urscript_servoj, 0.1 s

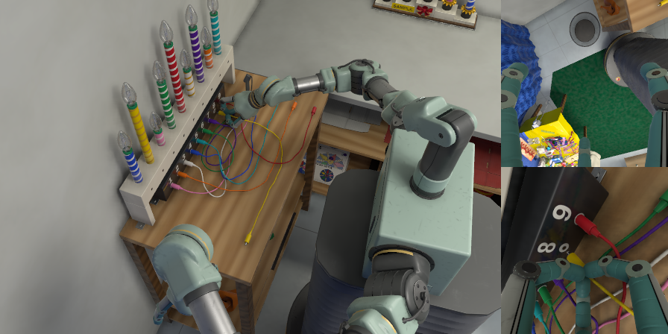R joints 37 58 -46 96 54 -62 -120, 607 -426 29, 69 -6 -72, -72 7 -69, 1, tips 0 -8 130, 9 3 133, -9 3 133. L joints 138 58 -111 107 -107 128 -88, 400 331 363, 0 0 -100, 0 -100 0, 142, tips 0 82 147, 71 -41 147, -71 -41 147. Torso joints 327. Base. Camera 192 618 1303, 18 -55 -82, -96 -27 -3
servoj([0.6544, 1.0181, -0.8075, 1.6745, 0.9389, -1.0897, -2.0941]) # right
rq_move(252) # right
set_thumb([0.000, -0.008, 0.130]) # right
set_index([0.009, 0.003, 0.133]) # right
set_middle([-0.009, 0.003, 0.133]) # right
servoj([2.4016, 1.0085, -1.9456, 1.8605, -1.8617, 2.2285, -1.5423]) # left
rq_move(0) # left
set_thumb([0.000, 0.082, 0.147]) # left
set_index([0.071, -0.041, 0.147]) # left
set_middle([-0.071, -0.041, 0.147]) # left
set_torso([0.327])
set_base([0.000, 0.000, 0.0000])

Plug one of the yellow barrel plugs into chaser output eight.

servoj([0.6747, 0.9834, -0.7896, 1.6192, 0.9719, -1.1060, -2.1470]) # right
rq_move(255) # right
set_thumb([0.000, -0.004, 0.128]) # right
set_index([-0.004, -0.002, 0.124]) # right
set_middle([0.002, -0.001, 0.124]) # right
servoj([2.3994, 1.0097, -1.9450, 1.8630, -1.8619, 2.2261, -1.5396]) # left
set_torso([0.328])
